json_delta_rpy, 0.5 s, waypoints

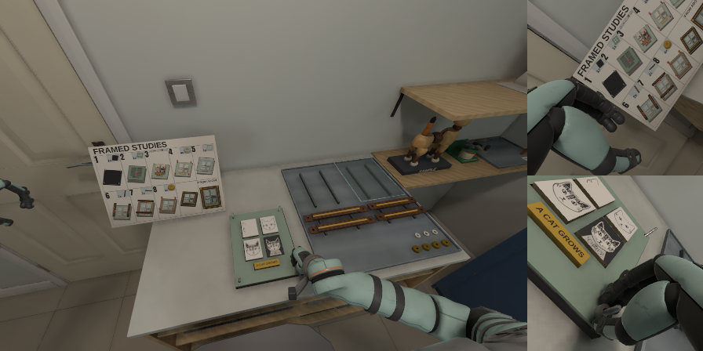R 312 -173 34, 1 -2 -100, 100 3 1, 13, tips 13 25 104, 21 51 106, 5 51 106. L 440 447 311, 0 0 -100, -97 25 0, 30, tips 12 -18 104, 17 -61 105, 4 -61 105. Base. Head -12 42. Camera 82 -15 668, 71 -15 -69, -20 -98 0

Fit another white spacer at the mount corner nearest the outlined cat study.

{"right": {"position": {"x": 0.7, "y": -11.2, "z": 45.6}, "rotation": {"roll": -0.1, "pitch": 0.1, "yaw": 0.2}, "grip": 0.35, "thumb": {"thumb_x": 0.0, "thumb_y": -6.3, "thumb_z": 0.0}, "index": {"index_x": -0.5, "index_y": 8.2, "index_z": 0.0}, "middle": {"middle_x": 0.0, "middle_y": 7.6, "middle_z": 0.0}}, "left": {"position": {"x": -0.1, "y": -0.1, "z": 0.1}, "thumb": {"thumb_x": 0.0, "thumb_y": -0.1, "thumb_z": 0.0}, "index": {"index_x": 0.0, "index_y": 0.1, "index_z": 0.0}, "middle": {"middle_x": 0.0, "middle_y": 0.1, "middle_z": 0.0}}, "base": {"forward": 0.0, "left": 0.2, "turn_left": 0.0}}
